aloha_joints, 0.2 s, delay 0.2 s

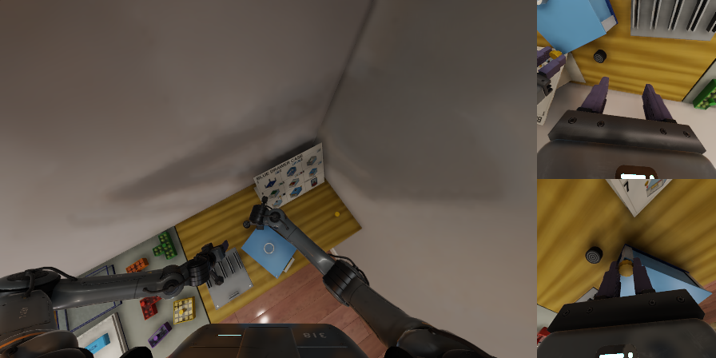R joints 12 -1 -47 66 -27 -73 -105, 343 34 918, 0 -1 -100, -4 -100 1, 25. L joints 26 59 -105 120 17 -57 103, 227 218 999, 37 -5 -93, -31 93 -18, 60. Torso joints 738. Base. Head 0 69. Camera 216 0 1845, 36 0 -93, 0 -100 0
[0.446, 1.038, -1.828, 2.092, 0.300, -0.989, 1.804, 0.64, 0.202, -0.016, -0.821, 1.153, -0.478, -1.277, -1.829, 0.27, 0.738, 0.000, 0.000, 0.000, 0.000, 1.198]

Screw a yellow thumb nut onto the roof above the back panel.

[0.446, 1.036, -1.828, 2.092, 0.301, -0.989, 1.804, 0.64, 0.112, -0.060, -0.766, 1.189, -0.113, -1.311, -1.529, 0.44, 0.738, 0.000, 0.000, 0.000, 0.000, 1.198]
